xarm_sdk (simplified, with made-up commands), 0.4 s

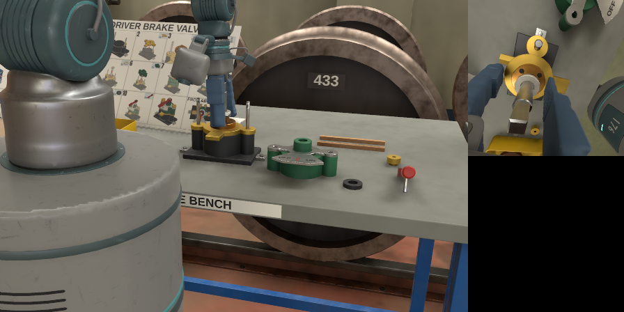R 433 -198 940, -12 -6 -99, -97 23 10, 70. Camera -670 -273 1251, 94 3 -33, 4 -100 1
arm.set_servo_cartesian([433.1, -198.4, 940.0, 174.2, -4.7, -103.1])
arm.set_gripper_position(664)

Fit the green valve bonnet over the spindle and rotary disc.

arm.set_servo_cartesian([431.7, -199.1, 1012.8, 173.9, -4.8, -103.3])
